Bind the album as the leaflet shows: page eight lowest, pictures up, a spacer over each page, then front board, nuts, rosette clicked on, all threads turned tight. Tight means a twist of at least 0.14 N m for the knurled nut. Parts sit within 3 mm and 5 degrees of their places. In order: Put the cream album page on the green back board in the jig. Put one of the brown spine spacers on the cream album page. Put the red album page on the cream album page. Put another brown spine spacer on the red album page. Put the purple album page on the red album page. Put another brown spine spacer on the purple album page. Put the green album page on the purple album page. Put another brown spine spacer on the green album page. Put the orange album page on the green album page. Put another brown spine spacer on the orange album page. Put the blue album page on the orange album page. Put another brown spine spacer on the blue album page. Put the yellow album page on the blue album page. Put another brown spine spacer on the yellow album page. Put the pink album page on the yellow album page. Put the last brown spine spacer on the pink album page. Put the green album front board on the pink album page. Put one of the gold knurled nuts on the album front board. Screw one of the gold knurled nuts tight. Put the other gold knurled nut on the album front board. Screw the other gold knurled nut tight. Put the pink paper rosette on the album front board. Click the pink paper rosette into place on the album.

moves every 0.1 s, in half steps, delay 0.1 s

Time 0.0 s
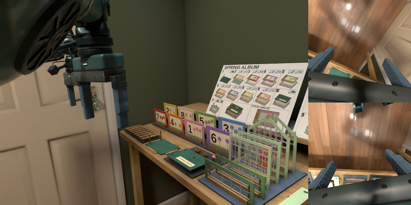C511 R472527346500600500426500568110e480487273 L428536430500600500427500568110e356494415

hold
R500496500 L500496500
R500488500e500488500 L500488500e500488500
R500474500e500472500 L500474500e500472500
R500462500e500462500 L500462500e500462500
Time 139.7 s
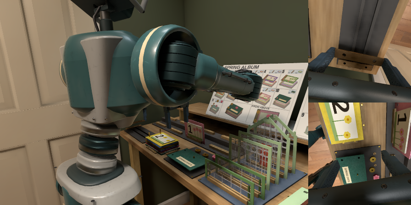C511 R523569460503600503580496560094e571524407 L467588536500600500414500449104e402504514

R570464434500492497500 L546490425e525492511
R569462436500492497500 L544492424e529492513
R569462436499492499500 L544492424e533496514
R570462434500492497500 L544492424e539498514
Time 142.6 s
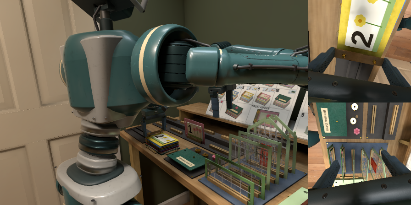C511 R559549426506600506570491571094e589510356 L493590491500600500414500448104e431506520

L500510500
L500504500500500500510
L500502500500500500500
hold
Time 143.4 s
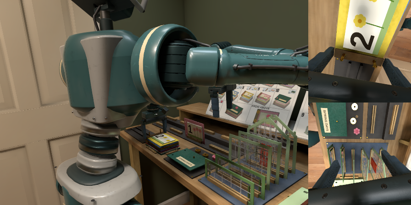C511 R559549426506600506570492571094e589510356 L493592491500600500414500448110e432507520

L507446493500500500460
L518430484500500500460
L531426474500502500460e531460498
L542432468500502500460
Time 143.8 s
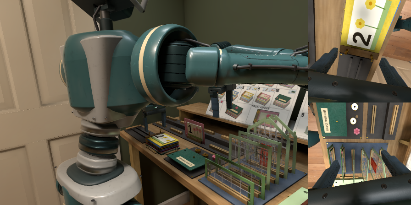C511 R559549426506600506570491571094e589510356 L495581489500600500414500448090e431502520

L555448463500500500460
L564466458501500499460
L573484455501500499467
L578494455501500496500
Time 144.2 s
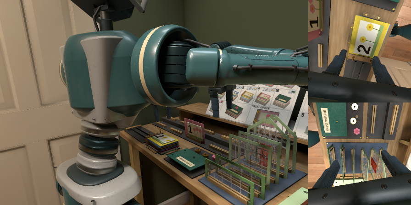C511 R559549426506600506570492571094e589510356 L507570482501600501414501449054e444496519

L578498455
L574498459501500496500
L559500467
L540500477e539494481
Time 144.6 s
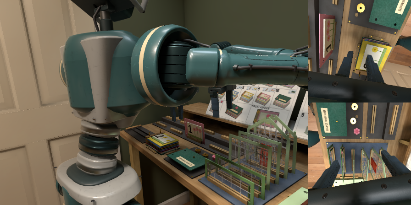C511 R560549426506600506570491571094e589510356 L523569472503600502414503449030e463497513

L518500489e521496489
L506500497
hold
hold
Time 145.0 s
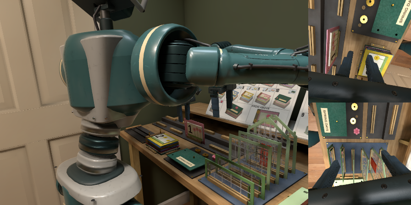C511 R560549426506600506570491571094e589510356 L529569469503600502414504449030e468496510

L515500516501500499496
L533502532
L552504547
L564508558
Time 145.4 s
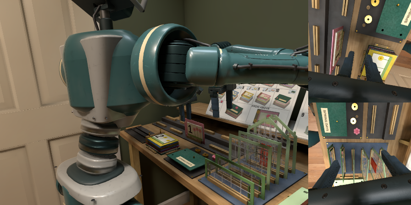C511 R559549426506600506570491571094e589510356 L532569473504600503414505449026e469497510

L556516551
L540528536
L521544519
L507556507
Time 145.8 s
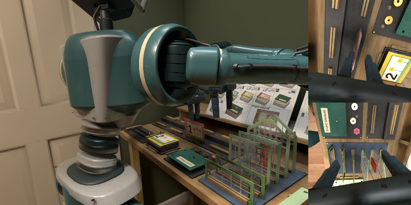C511 R560549426506600506570491571094e589510356 L544572483504600503414505449026e474501507

L501554501
L500546500500500500474
L500528500
L500510500
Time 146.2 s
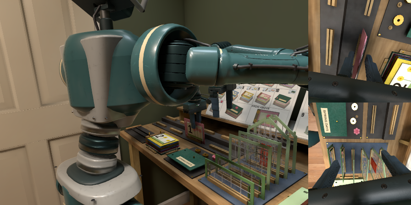C511 R560549426506600506570491571094e589510356 L545584484504600503414505449024e476507506

hold
hold
hold
L500498500
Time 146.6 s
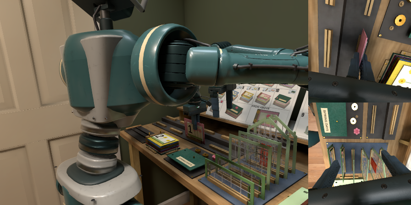C511 R560549426506600506570491571094e589510356 L545585484504600503414504449005e476508506

L500480500
L500456500
L500420500
L500406500
L500400500
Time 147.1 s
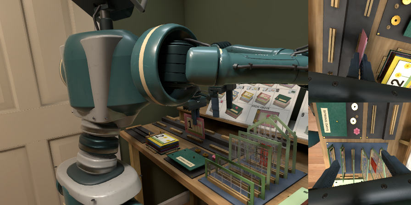C511 R559549426506600506570491571094e589510356 L545576484504600503414505449005e475503507

R499500504501500499500 L497400500e492444500
R489500515507498495500 L494414500496496504500e494454497
R479500529512494492500 L490436502490490508500e496474499
R466500550518492486500 L485466505486482512500e497488500
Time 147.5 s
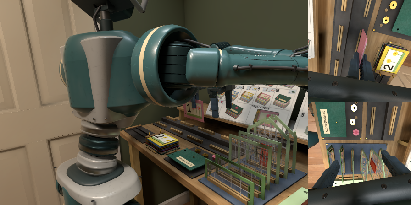C511 R559549427507599508569489571094e589511358 L544555484503600502415503448005e473492507

R454502566525490482500 L479490505484476515500
R447502574529488480500 L478498504480474517500
R444500577532488480500 L478498504480474517500
R443500578533488478500 L478498504481474518500
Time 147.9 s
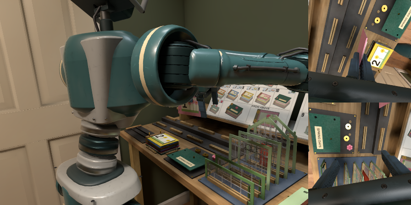C511 R549549440518595526561468573094e588512371 L540551485493599489425488435005e472492508

R442500579533486478500 L478498504481472518500
R442498579532486480500 L478498504481474518500
R443496578532486480500 L478498504481474518500
R442496577533486478500 L479496505482474516500
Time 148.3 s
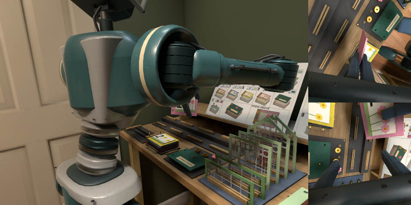C511 R537549458529582550547443567094e583515390 L535550486484595472442468425005e470495509

R442496577533488478500e459494576 L482496505484476515500
R442496574532488480500e457470574 L486496504485482514500
R447496568527488482500e457452569 L490498502489486509500
R460496553522490485500e463454553
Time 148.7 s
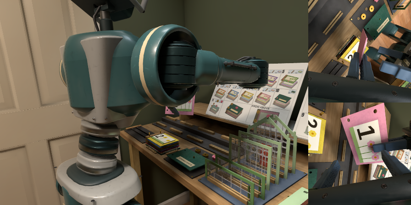C511 R524548474535562570530422554094e574513407 L531549487480588457461453421005e468497510

R474496535515494489500e468462538
R485498516508496497500e484480518 L500500500500500500500
R496500504503498500500e497496503
Re501498499
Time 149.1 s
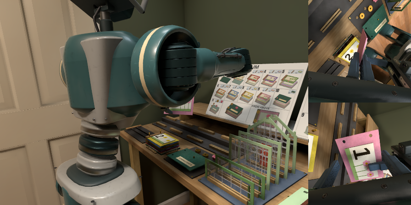C511 R517548483536550579521413545094e567505416 L531549487480587455464450421005e468498511

hold
R500500503
R505506512e495484506
R510512522501502499500e492478509
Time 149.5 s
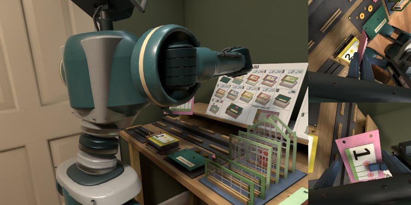C511 R517548483536550579521413545094e567505416 L531549487480587455464450421005e467498511

R510512525e493486507
R508512521e496494504
R506510514e499502501
R505508510500500500460
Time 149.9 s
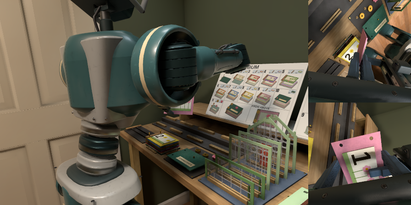C511 R519550488537549579520413545094e566502417 L531549487480587455464450421005e467498511

R503504506500500500460
R502500504500500500460
R501500501500500500460
R500500500500500500460
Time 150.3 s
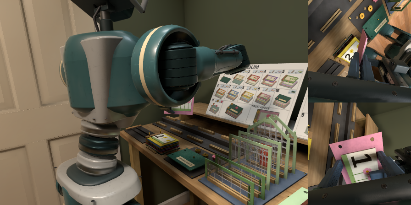C511 R520551490537549579520413545076e566502417 L531549487480587455464450421005e467498511

R500502500500500500490
R500502500500500500490
R500500500500500500490
hold
R500500500
hold
hold
L500498500500500500521
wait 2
L501494501
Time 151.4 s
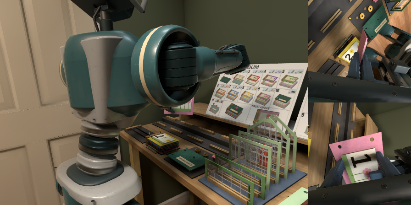C511 R520551490537549579520413544071e566502417 L531549487480587455464451421005e467498511

L505480510
L507462519
L506450532500502500500
R500500500499500501500 L502448545504504498500
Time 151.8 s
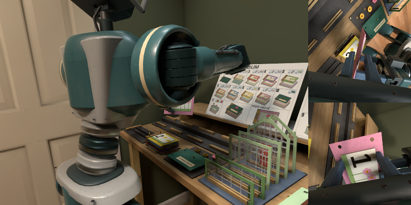C511 R520552490537549579520413545071e566503417 L532544490480587455464451421026e468496510

R497506497493504505500 L476476559511514494500
R493512493488508511500 L447512574515522489500
R484520491481512518500 L433530580519526488500
R481528488474518523500 L432534579521526486500
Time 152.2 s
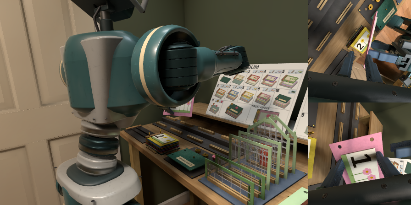C511 R519553489537556574527417549071e565503418 L525541504480592465452460422026e463493512

R479532484470520524500 L432536573519524488500e419498524
R479532484470520527500 L429540570516522488540
R478530483469520529500 L430544566515522489540
R476530481469522529500 L431550559514518491540
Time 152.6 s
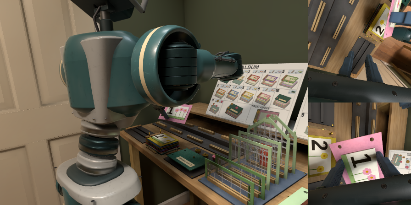C511 R515560485533578554550437560071e562508420 L509549520485597481435476428031e446493518

R475530483467522527500 L429554552510514492540
R475530483469520526500 L427558545507514493540
R475528483470520527500 L427562542507512493540
R474528482470522527500 L427562542507510493540
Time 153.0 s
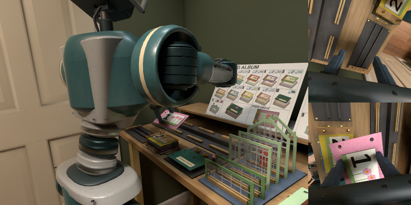C511 R509567481521593528571465562071e559514422 L493562531490599490425485435067e429498520

R474528482470522527500 L427562542505510494538
R475528486472520526500 L426562541505512494500
R478530494477514520500 L427562539507512493500
R482536502485510514500 L428562541507510493500
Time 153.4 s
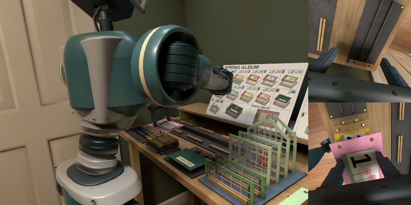C511 R503573478504600505584494554071e555521423 L477575540494600495419492441103e414503518

R486538509 L430560539505510494500e452508484
R489536512499500501500 L432556536505510494500
R495522509 L446544530504508496500
L461532522503506497500
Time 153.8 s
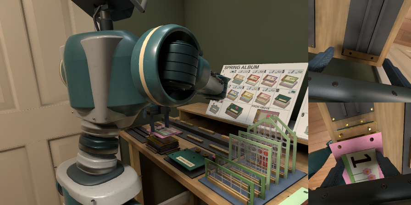C511 R501581480500600500585500552071e551525424 L462588548499600499415499447110e403506515

L482516511
R500500500 L494504503
hold
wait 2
R495504509
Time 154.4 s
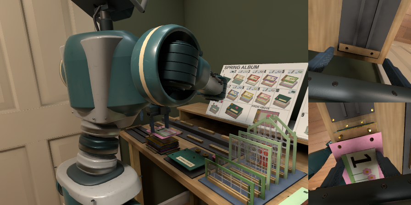C511 R500581480500600500585500552071e551526424 L458591550500600500414500449110e400507513

R491508519500502500500
R491508519
R495506512
R497506506
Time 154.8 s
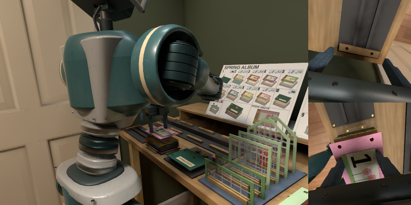C511 R499583483500600500586500551071e548526426 L459591550500600500414500449110e400507513

R499510501
R500514500
R500514500
R500508500
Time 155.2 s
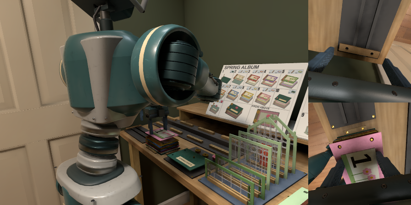C511 R499585484500600500586500551071e547527426 L459591550500600500414500449110e400507514

hold
hold
R500508500 L500514500
R500514500 L500528500
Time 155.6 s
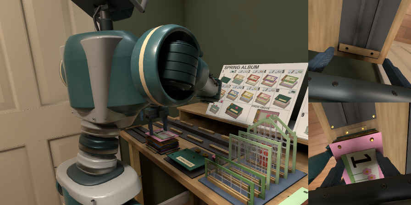C511 R499586484500600500586500551071e547527426 L459591550500600500414500449110e400507514

R500518500 L500534500
R501516499 L500532500
R501514499 L500524500
R501514499497500500515 L500516500
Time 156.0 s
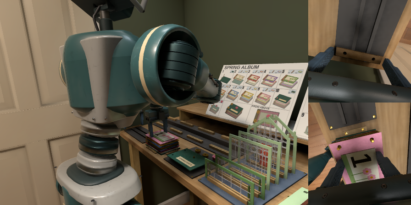C511 R499588484501600502586499551071e547528426 L459598550500600500414500449110e402509514

R501512499 L500508503
hold
L500500500
R500496500 L499500499499500499480
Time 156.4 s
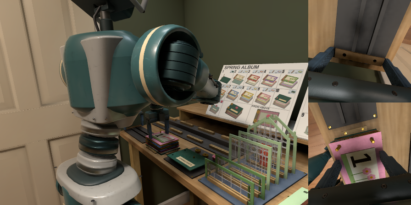C511 R499590484501600500586499551086e546529426 L459600550500600500414500449110e403510514

R500480500
R503464494500504500460 L500502500500500500500
R520470469500522500460
R539484441500540500460 L500500500
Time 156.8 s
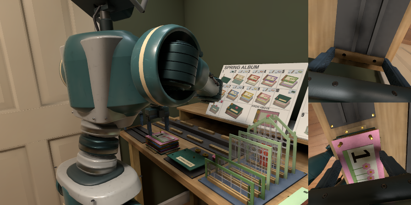C511 R499585482500600500588499548081e547527426 L458600550500600500414500449104e403510514

R554498422499552501460 L500482500
R558506412499560501460e571528430 L503460497
R558510409500562500466e565530422 L509446487
R559510411499562499500 L517446469
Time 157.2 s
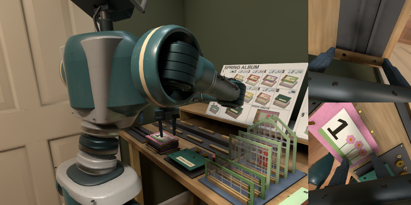C511 R511584465500600501600500510045e562530414 L459594549500600500414500449104e401509514

R559510411497562500500 L533462446
R559510411499562501500 L544482427
R559510411500560500500 L548492417
R554510417499556499500 L548492417e523496510
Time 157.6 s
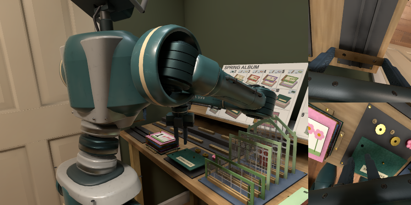C511 R524586446500600501593500463024e575535394 L467587536500600500414500449104e400507513

R543508434497546500500 L550492418500500500500e529492513
R532504456500532500500 L550492418
R516502477500516500500 L548492417
L548492417
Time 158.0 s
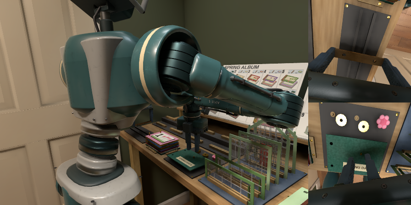C511 R533588433500600501578500437024e581536376 L477585518500600500414500449104e406506516

L548492420
L547492421500498500500
L536494436
L527496455
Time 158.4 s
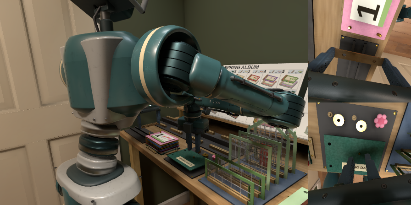C511 R533588432500600500577500437024e581536375 L488583500500600500414500448104e417507519

L514498478
L504500493
hold
hold
R500514500 L509504487
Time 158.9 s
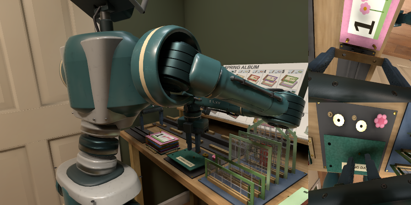C511 R533588432500600500577500437024e581536375 L490583496500600500414500448104e422508519

R497526500 L517508475
R497530500500502500500 L516508477
R500526500 L512506484499502499500
R500520500 L505508491e511500499
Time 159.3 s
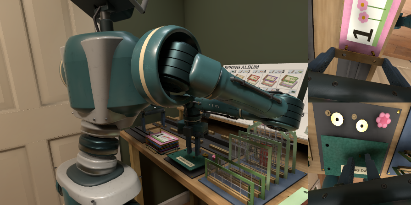C511 R532592432500600500577500436024e580538374 L493584492500600500414500448104e426509520

R501514499500500500476 L501512499e506500500
R500510500 L501514501e503504500
L500516500e503504500
Le503500500
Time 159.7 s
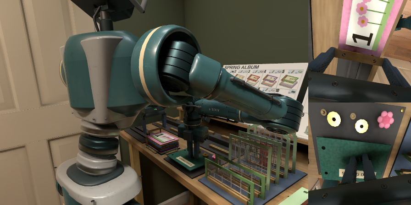C511 R532596432500600500577500436010e579539374 L493587491500600500414500449104e428509520

hold
L500500500
hold
hold
L500506500
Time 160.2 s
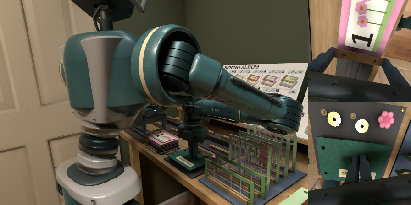C511 R532596432500600500577500436005e579539374 L493588491500600500414500449104e428510520

R500498500 L500512500
R500484500 L501514501
R501466501 L500514500
R500448503
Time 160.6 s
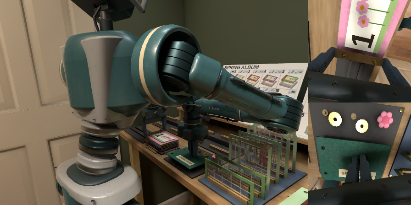C511 R532593433500600500577500436005e580539374 L494590492500600500414500449104e429511520

R496438504 L500502500500500500510
R491446516 L500502500
R483460531 L500498500
R473478548 L500484500
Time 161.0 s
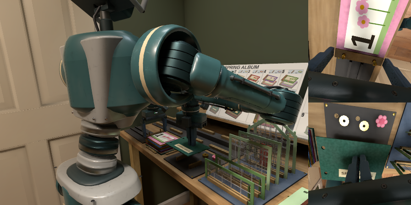C511 R531582435500600500577500436005e581535378 L493591491500600500414500449110e429511520

R466492561 L497466506500500500460
R462500568 L484460526500500500460
R461502570500498500500 L470460551500500500460
R461502570 L460466569500500500460
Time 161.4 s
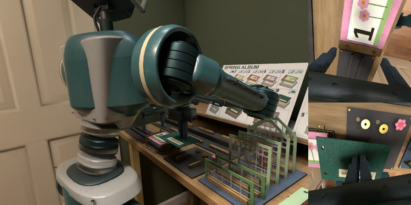C511 R524580448500600499577500436005e576535392 L491584495500600500414500449095e425508520

R461502570 L454470577500500500460
R461502570503500500500 L452470580501500501460
R464502567 L452470580501500501460
R472502552 L454472577
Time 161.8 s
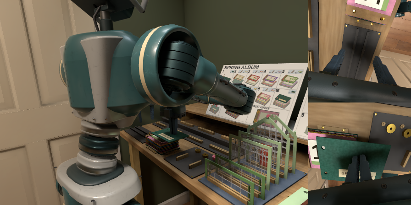C511 R515580464500600500577500437005e566534407 L481577512500600500414500449059e410505517

R479500538 L458474573
R488500522 L468480557
L476486538
L490492520500500500500
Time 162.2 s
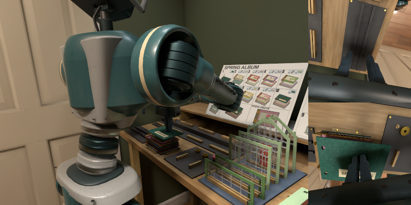C511 R511581471500600500578500437005e560534414 L473572526500600500414500449032e401503514

L497498506
hold
hold
R491504516
R480508531
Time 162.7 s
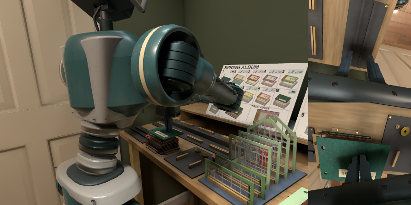C511 R511581471500600500578500437005e560534414 L472571528500600500414500449032e400503513

R480508531
R487506521501500501500
R495506512
R497510503
